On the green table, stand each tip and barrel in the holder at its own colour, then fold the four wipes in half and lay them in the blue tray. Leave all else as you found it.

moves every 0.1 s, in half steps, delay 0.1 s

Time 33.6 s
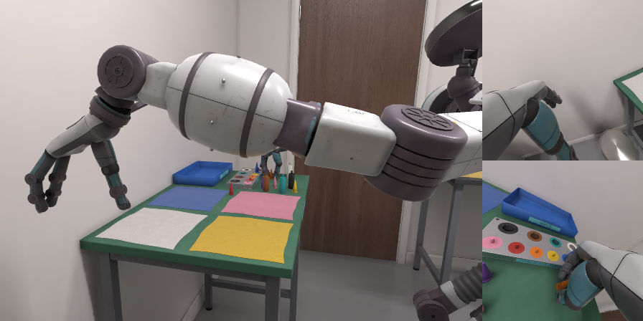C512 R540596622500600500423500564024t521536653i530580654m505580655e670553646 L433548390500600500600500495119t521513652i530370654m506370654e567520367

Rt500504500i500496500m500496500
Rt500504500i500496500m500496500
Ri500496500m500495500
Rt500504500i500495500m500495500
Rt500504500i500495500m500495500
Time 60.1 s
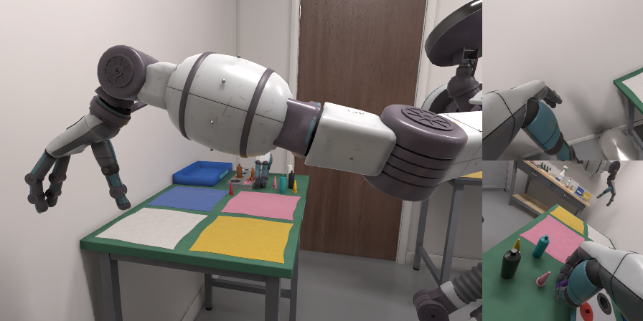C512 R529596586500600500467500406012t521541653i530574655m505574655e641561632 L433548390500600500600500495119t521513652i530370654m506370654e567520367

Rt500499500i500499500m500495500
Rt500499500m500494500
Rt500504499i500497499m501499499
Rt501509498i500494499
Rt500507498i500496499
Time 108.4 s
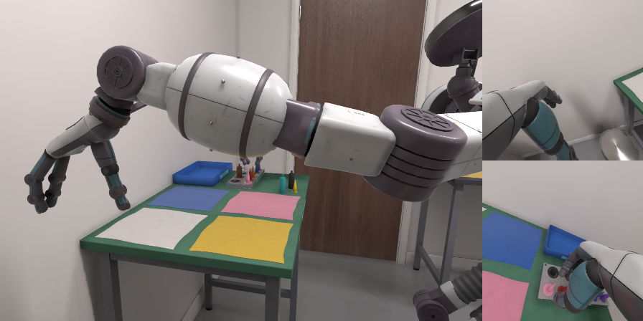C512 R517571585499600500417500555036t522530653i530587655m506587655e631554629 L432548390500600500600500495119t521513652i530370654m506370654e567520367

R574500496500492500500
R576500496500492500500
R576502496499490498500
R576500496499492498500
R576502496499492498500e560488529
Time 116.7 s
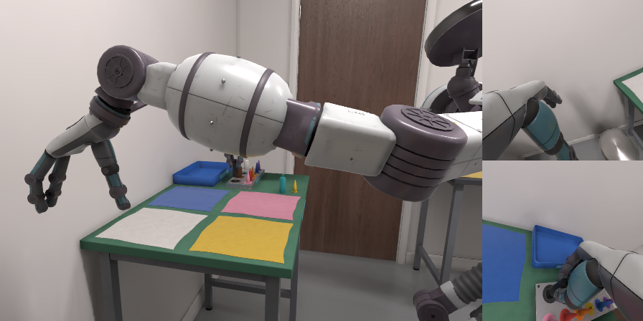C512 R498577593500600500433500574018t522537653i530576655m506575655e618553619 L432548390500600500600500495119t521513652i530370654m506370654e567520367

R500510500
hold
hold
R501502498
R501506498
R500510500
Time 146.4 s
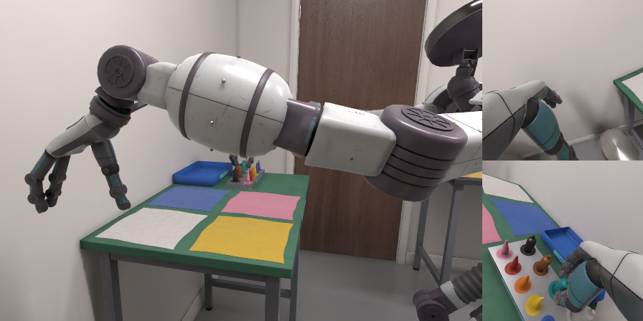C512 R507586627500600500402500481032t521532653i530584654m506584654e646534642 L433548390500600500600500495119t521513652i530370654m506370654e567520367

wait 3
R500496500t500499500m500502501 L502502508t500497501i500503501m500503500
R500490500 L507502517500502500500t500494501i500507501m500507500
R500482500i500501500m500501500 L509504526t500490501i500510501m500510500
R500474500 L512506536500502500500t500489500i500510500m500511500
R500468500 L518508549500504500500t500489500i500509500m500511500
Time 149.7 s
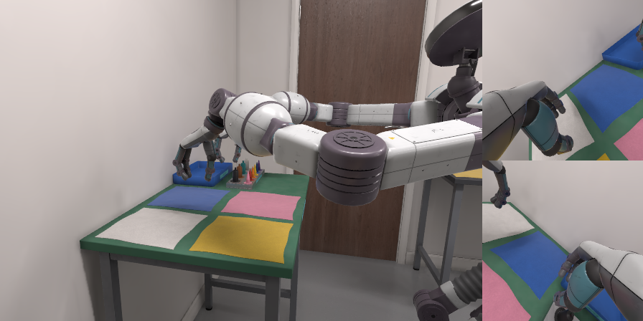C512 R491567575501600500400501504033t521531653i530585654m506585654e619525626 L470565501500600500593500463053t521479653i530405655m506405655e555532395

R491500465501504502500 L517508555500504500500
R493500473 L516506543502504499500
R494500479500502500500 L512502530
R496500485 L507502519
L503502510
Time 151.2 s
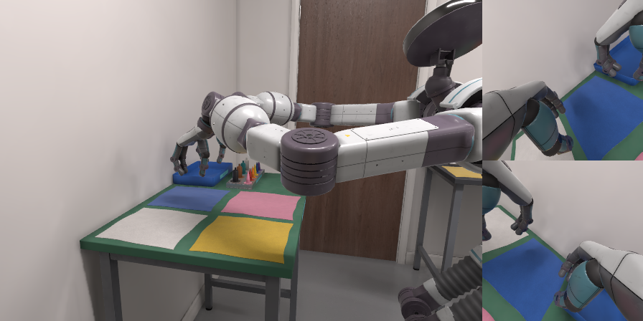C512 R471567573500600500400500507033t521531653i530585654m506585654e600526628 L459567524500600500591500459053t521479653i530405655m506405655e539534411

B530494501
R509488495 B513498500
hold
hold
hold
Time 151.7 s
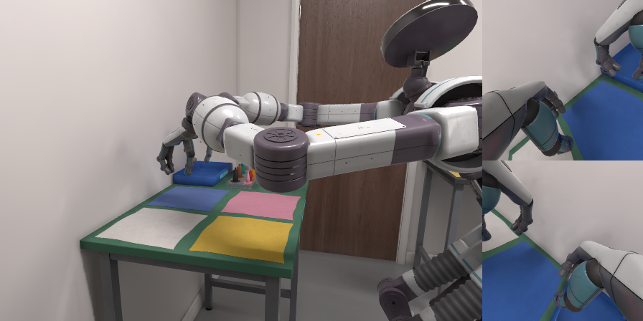C512 R461567577501600500400501507033t521531653i530585654m506585654e587526633 L449568528501600500591499460053t521479653i530405655m506405655e526534417

hold
hold
hold
hold
hold
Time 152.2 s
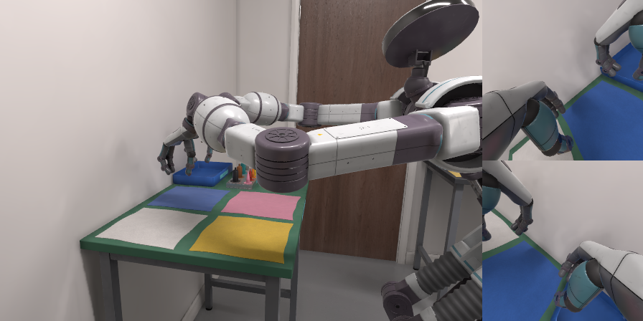C512 R462567577500600500400500507033t521531653i530585654m506585654e587526633 L449567528501600500591500460053t521479653i530405655m506405655e527534417

hold
R498506501t500499500i500501500m500502500 L498506501
R498514501t500495500i500505500m500505500 L498514501
R500522500t500492500i500508500m500508500 L500522500
R501528502t500491500i499508500m500508500 L502528499
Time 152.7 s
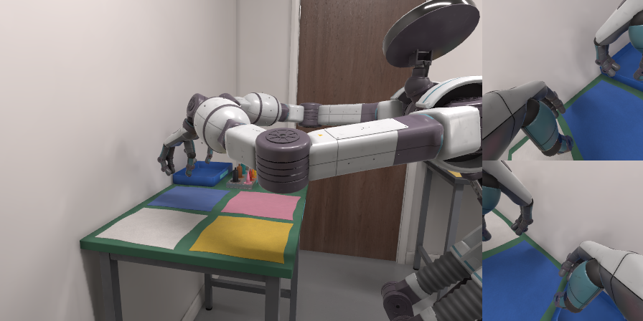C512 R462569577500600500400500507039t521528653i530588654m506588654e587526633 L450569528500600500591500460053t521479653i530405655m506405655e527534417

R501534502 L500534500
R501542502 L499540498
R500544500i500501500 L500544500
R500544500e504516501 L500546500
R501544502500502500500e504514501 L500544500500502500500
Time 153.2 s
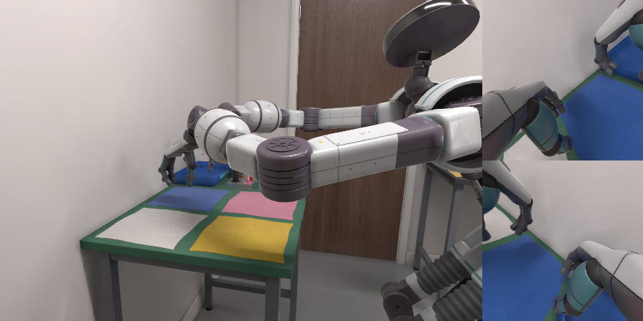C512 R462579577500600500400500507053t521521653i529595654m506595654e588531633 L450579528501600500591499460053t521479653i530405655m506405655e528539416

R501544502e504516501 L499542498
R502540499 L499542498
R500536500 L500536500
R500532500 L500532500
R500530500 L500530500
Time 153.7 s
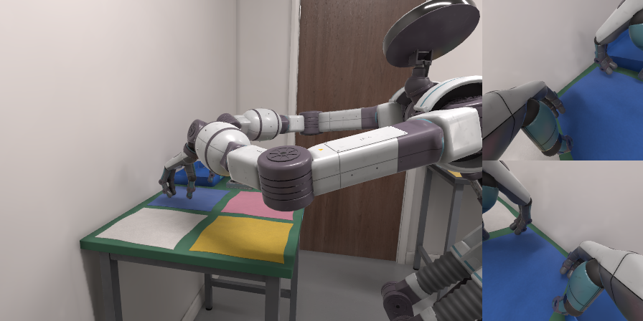C512 R462590577500600500400500508053t521521653i530595654m506595654e589535633 L450590528501600500591499459053t521479653i530405655m506405655e529544416

R500524500 L500524500
R500520500 L500518500
R500512500 L500514500
R500508500 L500510500
R500506500 L500506500
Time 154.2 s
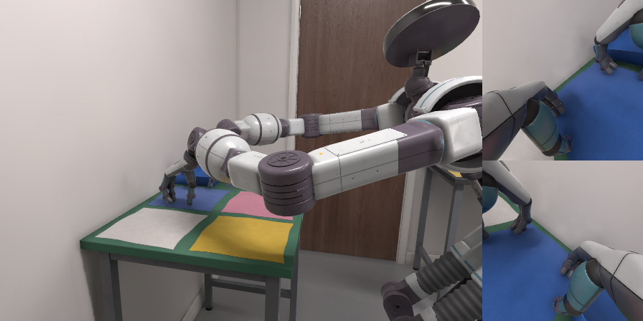C512 R462595577500600500400500508053t521521653i530595654m506595654e589539633 L450595528501600500591500459053t521479653i530405655m506405655e530546416

R500506500 L500506500
R500506500 L500508500
R500506500 L500506500
L502504499
R500502500
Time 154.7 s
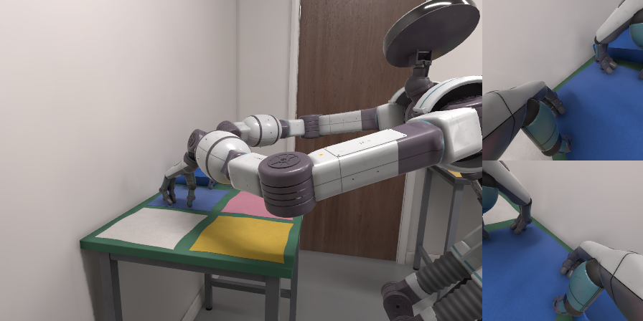C512 R462596577500600500400500508053t521521653i530595654m506595654e589540632 L450597528500600500591500459053t521479653i530405655m506405655e530547416

Lm500500499
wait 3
Rt500503500i500499500m500499500 Lt500498500i500502500m500501500
R500502500t500506500i500496500m500495500 L498502501t500495500i500505500m500504500
hold
Rt500505500i500496500m500495500 Lt500495500i500505500m500504501
Rt500505500i500496500m500495500 Lt500496500i500505500m500504501
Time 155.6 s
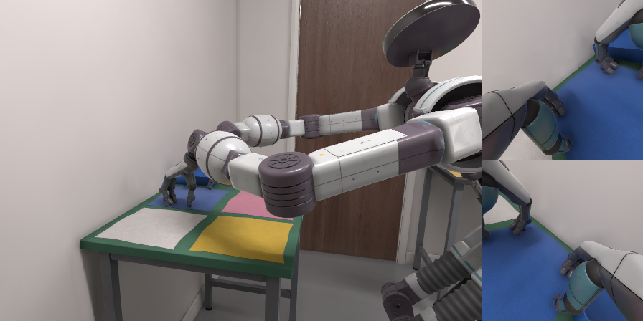C512 R462597577500600500400500508048t521524653i530592654m506592654e589540632 L450597528500600500591500459050t521477653i530407655m506407654e530547416

Ri500496500m500495500 L500502500t500496500i500505500m500504500
Rt500505500i500496500m500495500 Lt500496500i500506500m500506500
Rt500505500i500496501m500495500 Lt500496500i500505500m500506500
Rt500505500i500496501m500495500 Lt500496500i500506500
Rt500505500i500495500m500494500 Lt500495500i500506500m500506500
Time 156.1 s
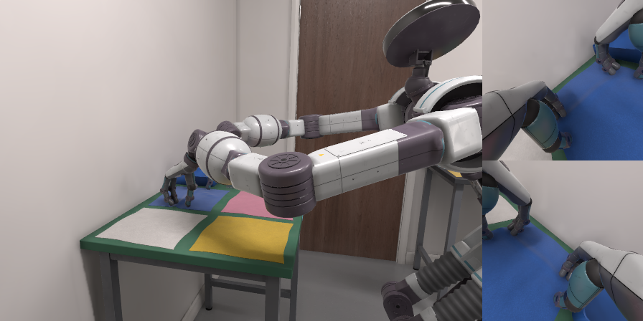C512 R462597577500600500400500508035t521531654i529586655m506586655e589540632 L450597528500600500591500459037t521471653i530416655m506412655e530547416

Rt500505500i500493500m500494500 Lt500495500i500506500m500506499
Rt500506500i500493500m500494500 Lt500495500i500506500m500507499
Rt500506500i500494500m500494500 Lt500495500i500506500m500506500
Rt500506499i500493499m500493499 Lt500495500i500506500m500505500
Rt500506499i500493499m500493499 Lt500494500i500507500m500505500
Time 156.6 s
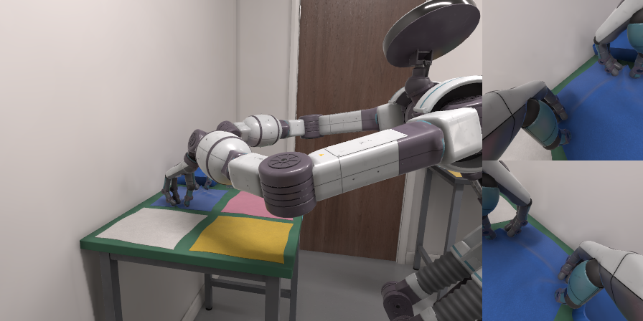C512 R462596577500600500400500507020t521538654i529577655m506580655e589540632 L450597528500600500591500459023t522465654i530424655m506420655e530547416

Rt500506500i500494500m500493500 Lt500494499i500507499m500506499
Rt500504500i500495500m500494500 Lt500493499i500507499m500506499
Rt500504500i500495500m500497500 L500504500t500493499i500508499m500506499
Rt500505500i500494500m500500499 Lm500505500
Rt500505500i500494500 Lt500495500i500507499m500505500
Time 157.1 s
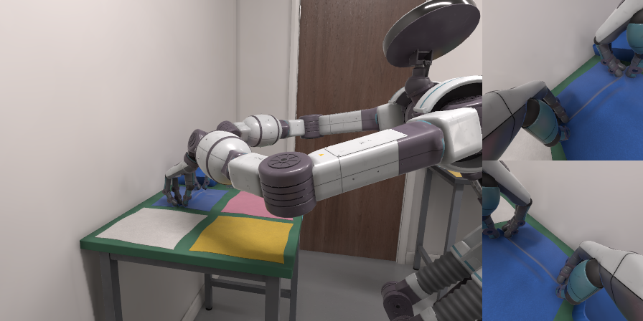C512 R462596577500600500400500507005t522545653i529568655m506572655e589540632 L450597528500600500591500459008t522458653i530432655m506427654e530547416

Rt500505500i500494499 Lt500496500m500505500
Rt500507500 Lt500496500m500501499
Rt500505499i500496499 Lt500495500
Rt501512496i500490497m500496499 Lt500495500m500499500
Rt502521492i499483494m500493497 Lt500494499
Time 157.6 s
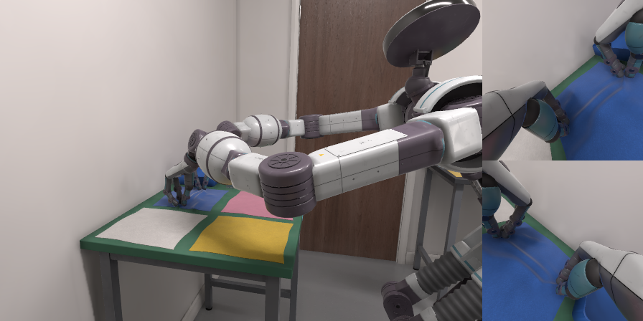C512 R462596577500600500400500508002t522548655i530566656m506574655e589540632 L450597528500600500591500459000t522453654i530438655m506430654e530547416

Rt503527489i499480492m501491497 Lt500494499
Rm501492497 Lt500497500
Lt501489497i499507498m500503499
Ri495487494 Lt502480492i499514494m500506497
Ri495490495 Lt503474489i498518492m500509496
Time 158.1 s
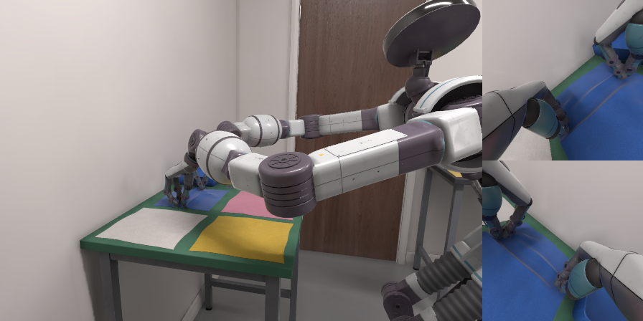C512 R462597577500600500400500508000t520555652i534556653m506569653e589540632 L450597528500600500591500459000t521450654i530437655m506430655e530547416

hold
Ri496488495 Lt505478491
Rt505520492 Lm501505498
Ri496487494
hold
L499502498
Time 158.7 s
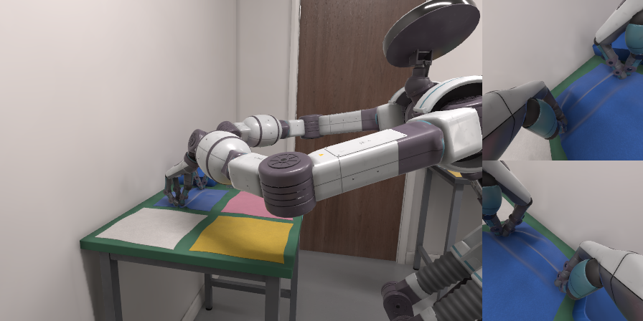C512 R462597577500600500400500508000t519555652i533558654m506570654e589540632 L450597528500600500591500459000t517447652i525436655m505433653e530547416

R500496500 L499498498
R500490500 L500492500
R500484500 L500486500
R500482500 L500482500501500502500
R500482500e499484502 L500482500
R500482500 L500482500
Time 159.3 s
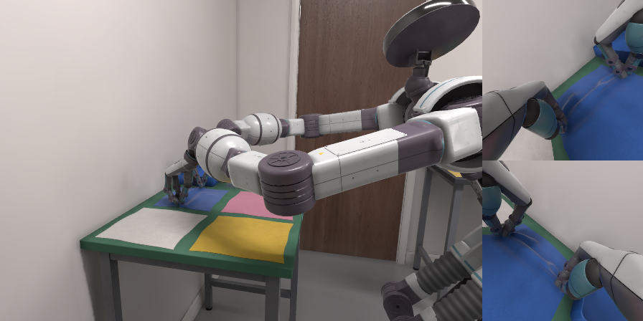C512 R462594577500600500400500508000t518556652i532558653m506570654e589539633 L450594528500600500591500459000t518447653i526436655m506433653e530546415

R500482500 L500482500
R500488500 L500484500
R500488500 L498488501
R500492500
L500498500
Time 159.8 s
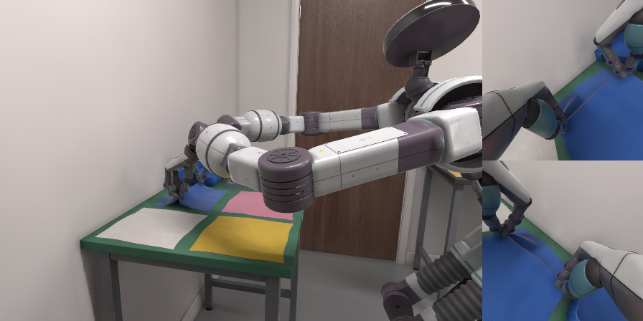C512 R462590577500600500400500508000t518556652i532558653m506570654e589536633 L450590528500600500591500459000t518447653i526436655m506433653e529544415

hold
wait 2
R500494500502500501500 L499496498
R500490500 L499490498
R500482500 L500482500
R500476500501500502500 L500476500499500502500
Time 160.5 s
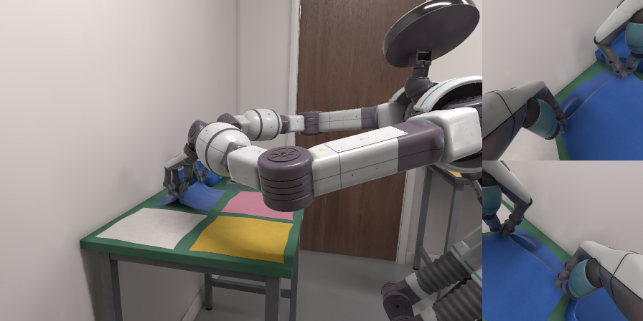C512 R462588577500600501400500508000t518556652i532558653m506570654e589535633 L450589528500600500591500459000t518447653i526436655m506433653e529544415

R500472500 L500472500
R500470500501500502500 L500470500501500502500
R498468501 L500468500501500502500
R498468501501500502500 L500466500501500502500
R500468500e501482504 L500466500501500502500
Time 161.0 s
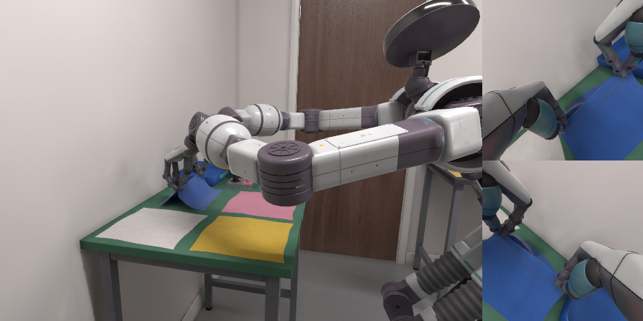C512 R462581577498600501400498508000t518556652i532558653m506570654e589533634 L449581528498600500591502459000t518447653i526436655m506433653e528540415

R500468500501500502500e501480504 L500468500
R500468500501500502500 L500468500501500502500
R500468500501500504500 L500466500
R498466501 L500468500501500502500
R498466501501500504500 L500466500501500504500
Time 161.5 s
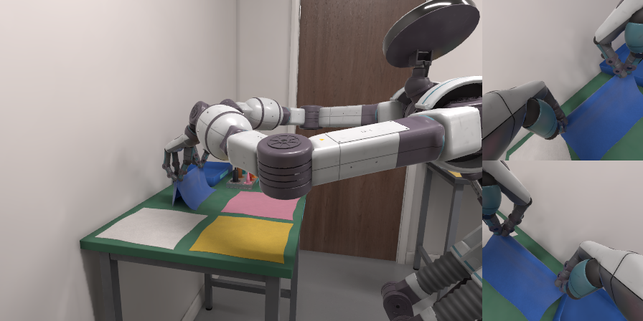C512 R461573577496600501400496508000t518556652i532558653m506570654e589529634 L449573528496600501591504459000t518447653i526436655m506433653e528536415

R498464501501500504500 L500464500502498506500
R498464501502500506500 L498462501502500506500
R498460501502500508500e504480505 L499462502502500506500
R498460501502500508500 L498462501502500508500
R498460501502500508500 L498462501501500510500
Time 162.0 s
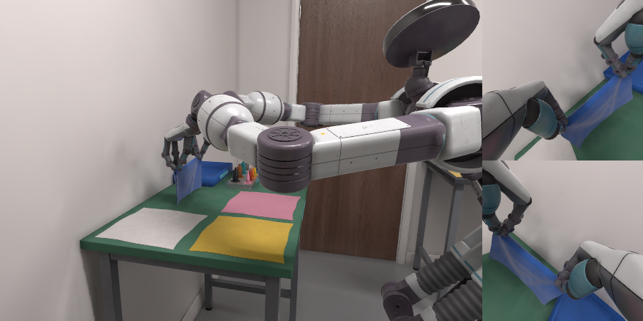C512 R461563577491600503401491508000t518556652i532558653m506570654e589525635 L449563528492600502591508459000t518447653i526436655m506433653e527533414

R498464501502500508500 L496460501502500508500
R496468501502500508500 L497468503502500506500
R496474501502500506500 L498474501502500506500
R498482501501500504500 L498482501
R500486500 L498486499501500504500
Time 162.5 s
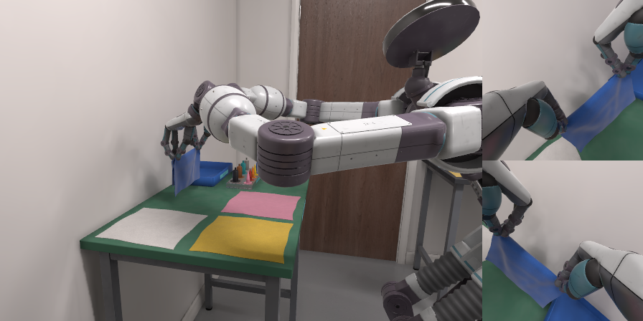C512 R460553578484599505402484507000t518556652i532558653m506570654e590522636 L448553528484599503590516459000t518447653i526436655m506433653e527529413

hold
L500498500
hold
hold
hold
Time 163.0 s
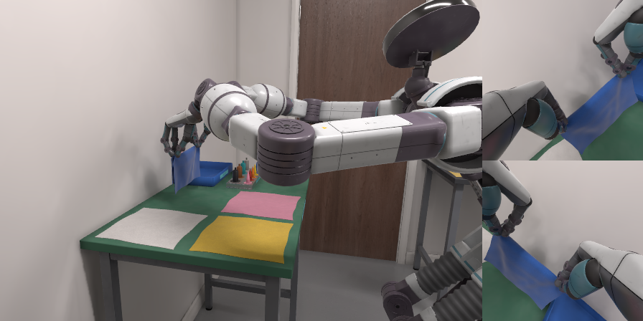C512 R460551578483598505402483507000t518556652i532558653m506570654e590522636 L448552528483598504590517459000t518447653i526436655m506433653e527529413

hold
hold
hold
hold
hold
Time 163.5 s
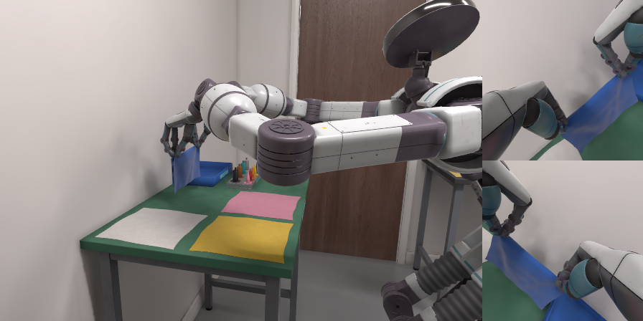C512 R460551578483598505402483507000t518556652i532558653m506571654e590522636 L448552528483598504590517459000t518447653i526436655m506433653e527529413

hold
hold
hold
hold
hold
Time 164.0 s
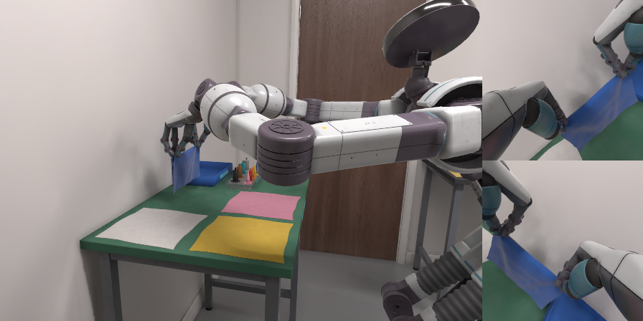C512 R459551578483598505402483507000t518556652i532558653m506571654e590522636 L448552528483598504590517459000t518447653i526436655m506433653e527529413

hold
hold
hold
hold
hold
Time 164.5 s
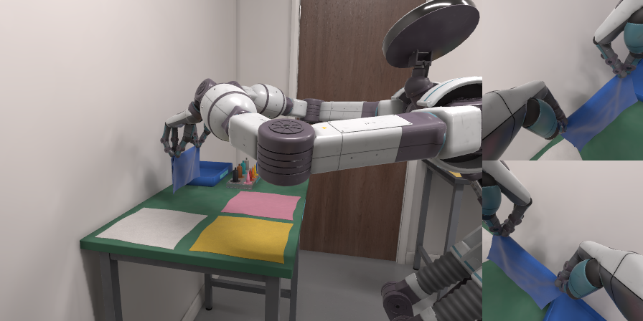C512 R459551578483598505402483507000t518556652i532558653m506571654e590522636 L448552528483598504590517459000t518447653i526436655m506433653e527529413

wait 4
R499498504501500502500 L499498504
R498498509 L500498508
R500498515 L500498515
R501496520501500502500 L499496521501500502500
R499494527e516494512 L501494527501500504500
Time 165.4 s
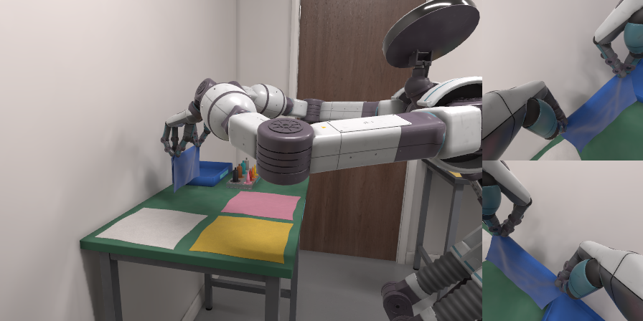C512 R459551579482598505402482507000t518556652i532558653m506571654e591522637 L448551530483598504590517459000t518447653i526436655m506433653e527529414

R500494531499500504500 L502494531
R499492535 L500494537501500504500
R499496542501500502500 L500494544
R497494549501498504500 L499494548501500504500
R498494552 L500496552501500504500
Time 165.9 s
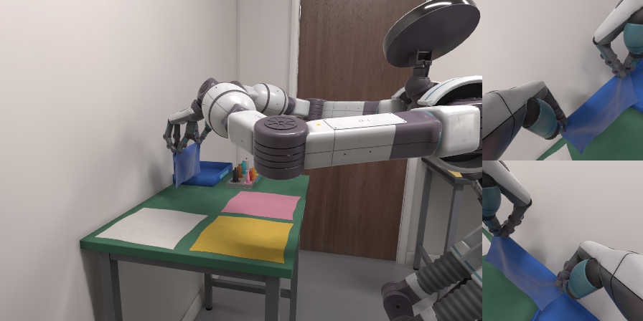C512 R459549588480598505402479507000t518556652i532558653m506571654e595522640 L447549539480598505589520460000t518447653i526436655m506433653e525527421

R499496558502500506500e526498520 L501498556502500506500
R500498560500500508500e529500521 L500498560502500508500
R500500562500500508500e531506521 L500500562502500508500
R499498565502502508500e530506519 L499498565502500508500
R499500565502502508500e525504516 L499500565502500508500e498504552
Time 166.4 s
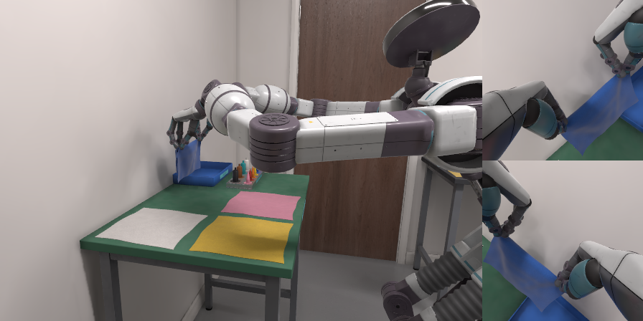C512 R459548604475597506404474506000t518556652i532558653m506571654e602522645 L447549554475597506588525460000t518447653i526436655m506433653e524527434

R499502565502500506500 L498502563502500508500e499508556
R498502563502500506500 L500502562502500506500
R498500563502500506500 L500500562502500506500
R498502563502500506500 L500500562502500508500
R499500565502500508500 L499500565502500508500
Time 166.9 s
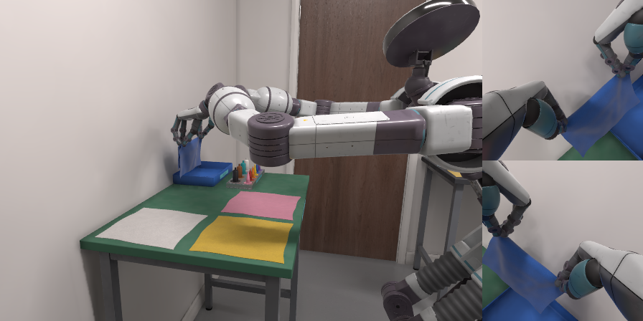C512 R458548621470595508405469506000t518556652i532558653m506571654e608524649 L447549572470595508587530460000t518447653i526436655m506433653e523527449

R499500565502500508500 L499500565502500508500
R498500563502500506500e520500511 L499500565502500508500e506472552
R498500563502500506500e517498510 L500500562502500508500e506470552
R500500562502500508500e517500508 L500498560502500508500e508482554
R499502558502500508500 L499502558502500508500e510482553
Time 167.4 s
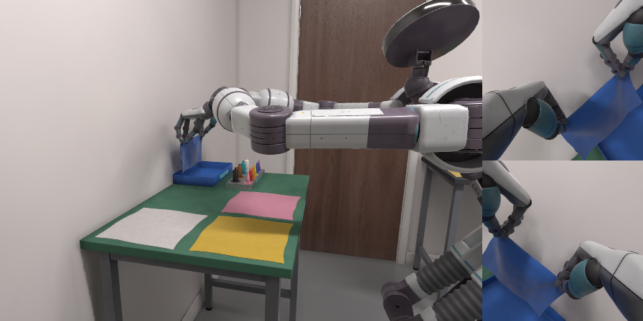C512 R457548637465593509407464505000t518556652i532558653m506571654e613524652 L446549588465593509585536461000t518447653i526436655m506433653e525523465

R496504555502502508500 L496504553502500508500e511476547
R492512548500502508500 L494512545502500508500e511490541
R488516539502500508500 L489516536502500508500
R487520528502500506500 L487522528502502506500
R485522523502500506500 L485522523502502506500
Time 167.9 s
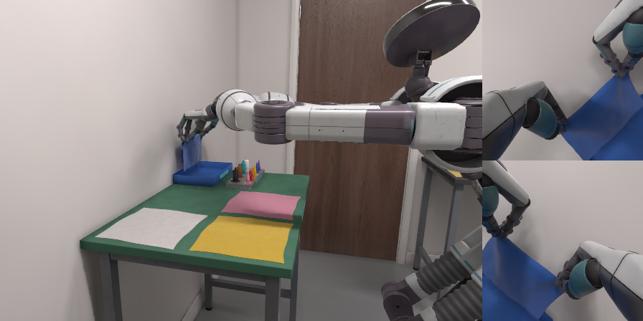C512 R456550652458590510410457505000t518556652i532558653m506571654e615526653 L444551603459590510582542461000t518447653i526436655m506433653e528520478

R488524518502500506500 L488522518502500506500e506500521
R490522515502500506500 L492522515502500506500e504488515
R492522510 L494520510e503494510
R495524505 L495522505
R498524501 L496526501
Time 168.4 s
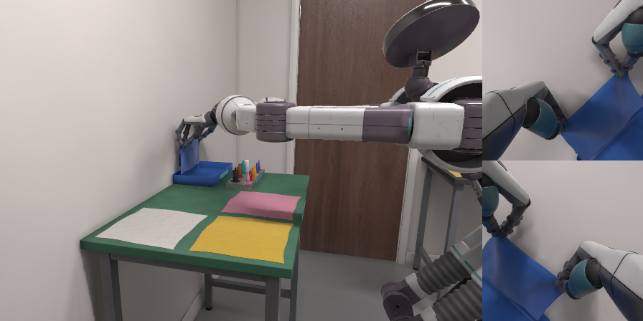C512 R453555657454588511411454504000t518556652i532558653m506571654e614530652 L441556607455589511580546461000t518447653i526436655m506433653e530520483

R498520501 L498522499
R500512500 L500514500
hold
hold
hold
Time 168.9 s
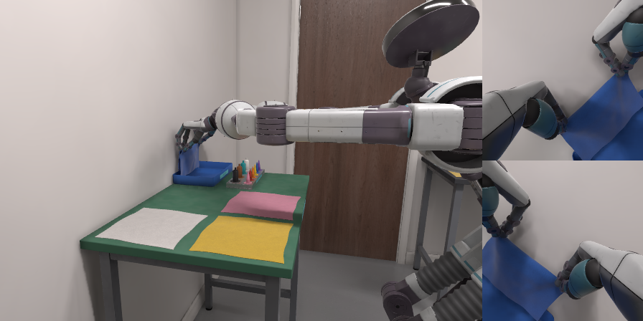C512 R452560657454588511412454504000t518556652i532558653m506571654e614532652 L441561608455589511580546461000t518447653i526436655m506433653e530522483

hold
R500510500 L500510500
R502520499 L502518499
R504524499499500496500 L506522498499500498500
R508520498498500494500 L508520498498500494500
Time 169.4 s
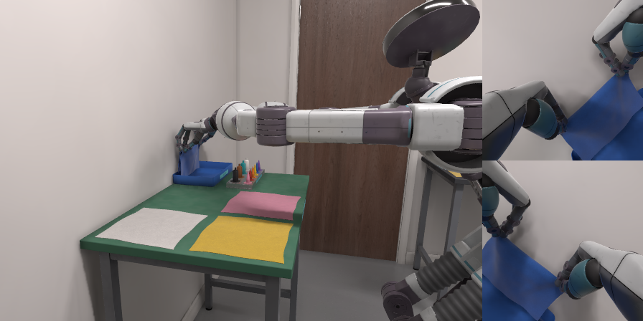C512 R452562657454588511412454504000t518556652i532558653m506571654e615533652 L441563608455589511580546461000t518447653i526436655m506433653e530523483

R510516497498500492500 L512518497497500490500
R514516496497500490500 L514516496497500488500
R514514496497500490500 L514516496497500490500
R514516496497500490500e501490502 L513518494498500492500
R514518496497500490500 L513518494498500492500
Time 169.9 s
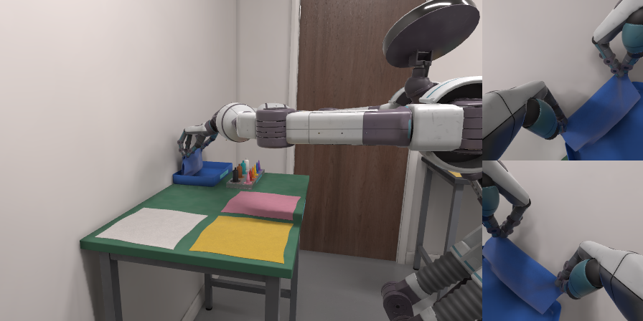C512 R455567656461591509408460505000t518556652i532558653m506571654e615533652 L444568607462592509583539460000t518447653i526436655m506433653e530524483

R515516496497500490500 L514516496497500490500
R516520498499500490500 L516516498497500490500
R516518498498500492500 L516516498498500492500
R515518496498500492500 L514518496498498492500
R514518496498500492500 L514518496498500492500
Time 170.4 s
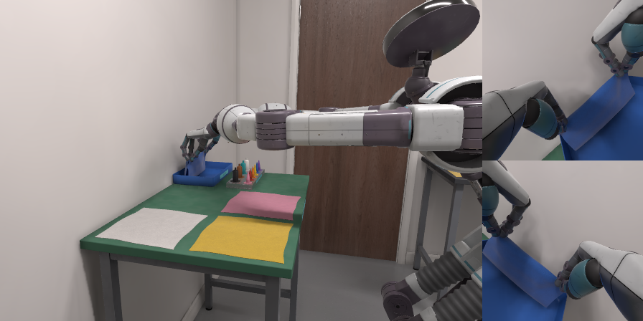C512 R460572655468595508405468506000t517556652i532558653m506571654e616532652 L449573606469595508586532460000t518447653i526436655m506433653e530526482

R514518496498500492500 L516518498498500492500
R516520498498500492500 L515518496498500492500
R515518496498500492500 L515518496498500492500
R515518496498500492500 L515518496498500492500
R514518496498500492500 L515518496498500492500
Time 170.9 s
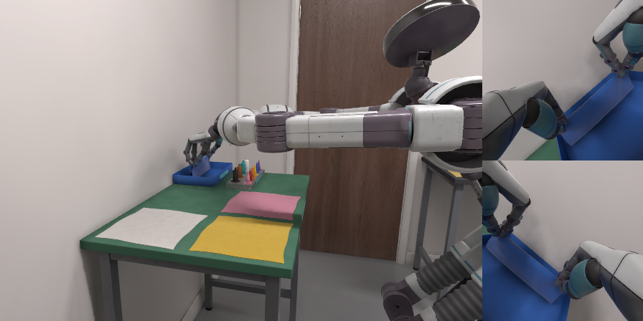C512 R464578654475597506404475506000t517556651i532558653m506571654e617533653 L453578605475597506588525459000t518447653i526436655m506433653e529527481

R514518496498500492500 L514518496498500492500
R514516496498500492500 L514518496498500492500
R515518496498500492500 L514518496498500492500
R514518496497500490500 L515518496497500490500
R514516496497500490500 L516518498499500488500
